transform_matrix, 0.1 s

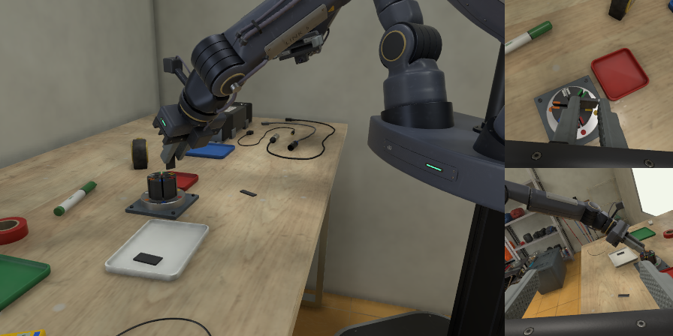R 325 -310 281, 57 82 -7, 77 -56 -30, 110. L 646 -91 103, 29 -58 -76, -90 -44 0, 19. Camera 712 614 319, -28 -90 -33, -95 30 1
right matrix: 0.281 0.772 0.570 0.325 -0.115 -0.563 0.818 -0.310 0.953 -0.295 -0.070 0.281; gripper: 0.110
left matrix: 0.335 -0.898 0.286 0.646 -0.685 -0.440 -0.580 -0.091 0.646 -0.002 -0.763 0.103; gripper: 0.019

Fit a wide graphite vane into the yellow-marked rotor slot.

right matrix: 0.280 0.772 0.570 0.325 -0.114 -0.563 0.818 -0.310 0.953 -0.294 -0.070 0.281
left matrix: 0.337 -0.898 0.283 0.647 -0.684 -0.440 -0.582 -0.091 0.647 0.003 -0.763 0.100; gripper: 0.013
